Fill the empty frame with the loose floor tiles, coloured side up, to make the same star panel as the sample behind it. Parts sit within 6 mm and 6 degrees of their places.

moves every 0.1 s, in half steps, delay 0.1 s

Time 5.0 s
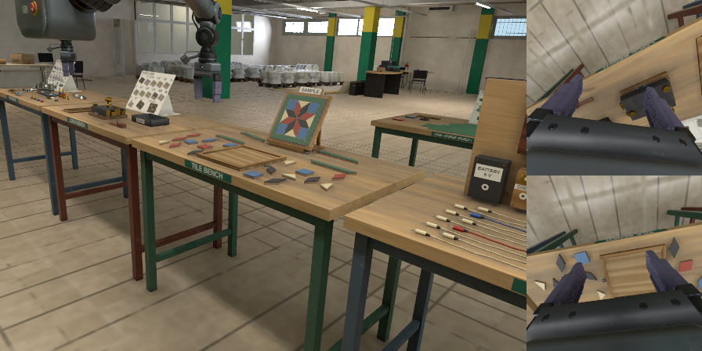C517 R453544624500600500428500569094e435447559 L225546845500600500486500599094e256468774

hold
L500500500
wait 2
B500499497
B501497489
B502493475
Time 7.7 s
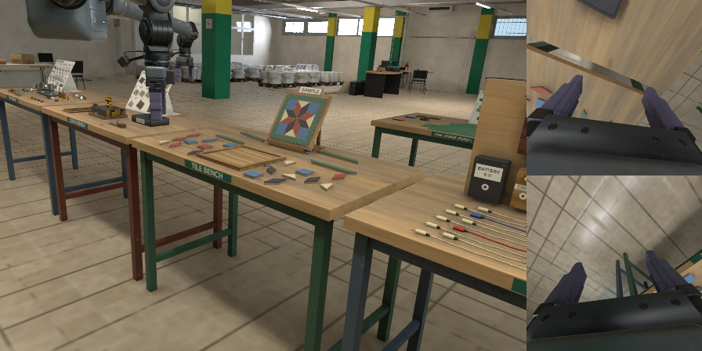C517 R432544522500600500489500599094e377447483 L397546837500600500552500585094e376468763

B514484428
B515485427
B515486428
B515487433
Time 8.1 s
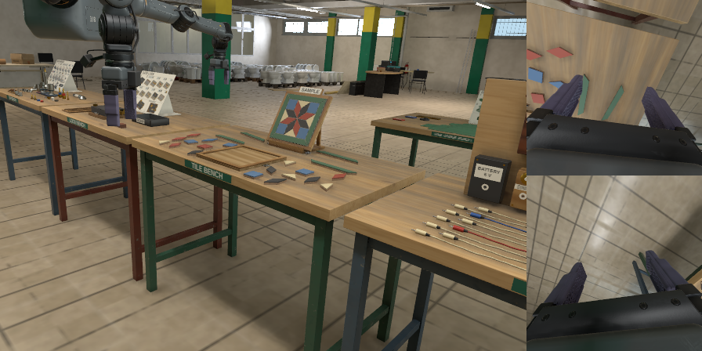C517 R415544497500600500510500599094e353447472 L449546812500600500569500572094e412468745

B514488440
B512490449
B509493460
B505495473
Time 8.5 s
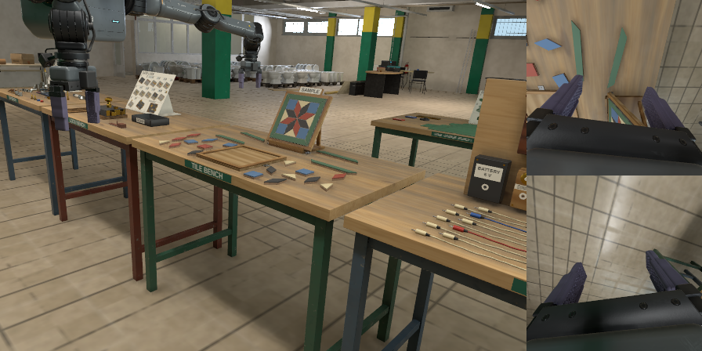C517 R397544480500600500529500596094e331447466 L489546783500600500582500558094e440468724

B502498487
hold
hold
hold
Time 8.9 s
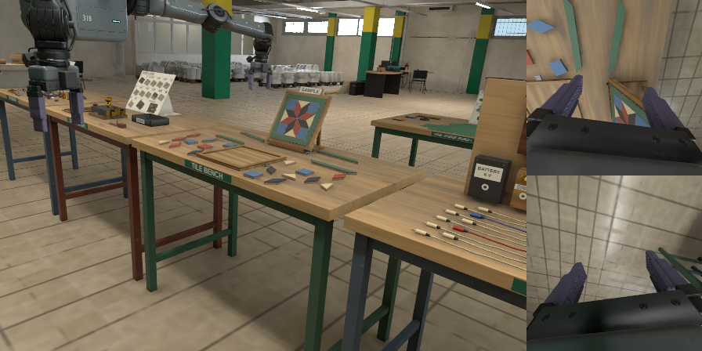C517 R391544476500600500534500594094e324447466 L498546774500600500585500553094e446468717

hold
hold
hold
hold
R500506500e500506500 L500506500e500506500
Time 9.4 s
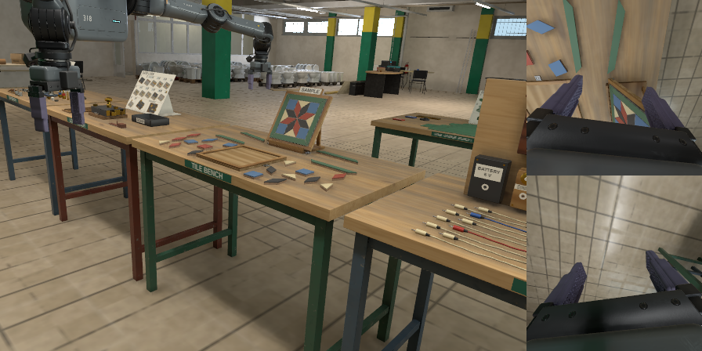C517 R391544477500600500533500594094e325447466 L498546775500600500584500554094e446468718

R500516500e500516500 L500516500e500516500
R500528500e500528500 L500528500e500528500
R500536500e500538500 L500536500e500536500
R500544500e500540500 L500542500e500542500
